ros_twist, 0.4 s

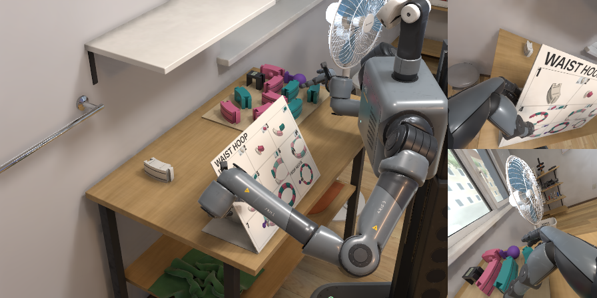R 196 -616 120, 68 -57 -47, -64 -77 0, 96, tips 17 -13 122, 29 106 123, 6 107 125, -18 107 121. L 495 124 146, -67 -55 -50, -74 44 51, 44, tips 17 -16 124, 26 -77 125, 6 -77 125, -15 -77 121. Camera 510 1410 1205, 1 -82 -57, -100 0 -2

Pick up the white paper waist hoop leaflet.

right_twist: {linear: {x: 0.000, y: 0.000, z: 0.000}, angular: {x: 0.00, y: 0.00, z: 0.00}}
right_gripper: {position: 0.096}
right_thumb: {thumb_x: 0.000, thumb_y: 0.000, thumb_z: 0.000}
right_index: {index_x: 0.000, index_y: 0.000, index_z: 0.000}
right_middle: {middle_x: 0.000, middle_y: 0.000, middle_z: 0.000}
right_ring: {ring_x: 0.000, ring_y: 0.000, ring_z: 0.000}
left_twist: {linear: {x: -0.005, y: -0.007, z: -0.001}, angular: {x: 0.00, y: 0.00, z: 0.00}}
left_gripper: {position: 0.040}
left_thumb: {thumb_x: 0.000, thumb_y: -0.008, thumb_z: 0.000}
left_index: {index_x: 0.000, index_y: 0.006, index_z: 0.000}
left_middle: {middle_x: 0.000, middle_y: 0.008, middle_z: 0.000}
left_ring: {ring_x: 0.001, ring_y: 0.009, ring_z: 0.000}
